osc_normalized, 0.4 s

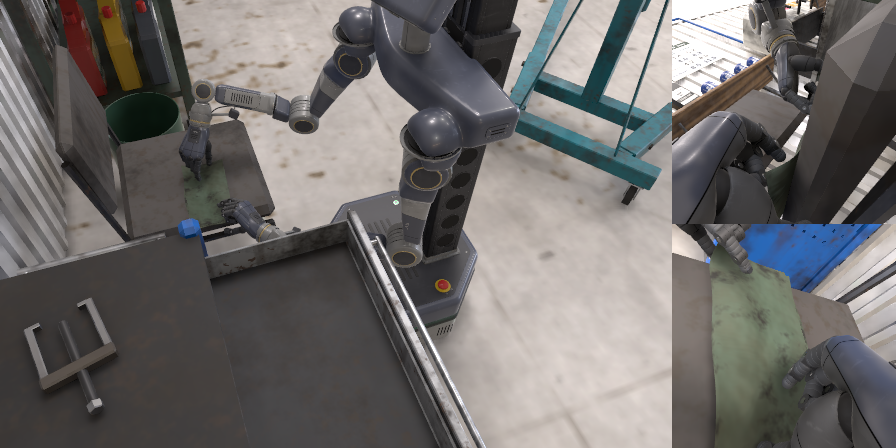R 529 -302 496, 0 -1 -100, 59 81 0, 35, tips 14 13 125, 14 81 125, 6 43 74, -10 40 66, -22 39 59. L 509 -109 480, 74 -49 -45, -1 67 -74, 40, tips 15 -9 125, 15 -84 125, 6 -44 74, -10 -40 66, -22 -39 59. Camera 544 932 1664, -21 -60 -77, -94 33 0

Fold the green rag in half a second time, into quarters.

[-0.161, 0.068, 0.000, -0.001, 0.002, 0.086, 0.29, 0.000, 0.000, 0.000, 0.000, 0.000, 0.000, 0.000, 0.000, 0.000, 0.000, 0.000, 0.000, 0.000, 0.000, 0.000, 0.000, 0.000, 0.000, 0.000, 0.000, 0.000, 0.16, 0.000, 0.000, 0.000, 0.000, 0.000, 0.000, 0.000, 0.000, 0.000, 0.000, 0.000, 0.000, 0.000, 0.000, 0.000]
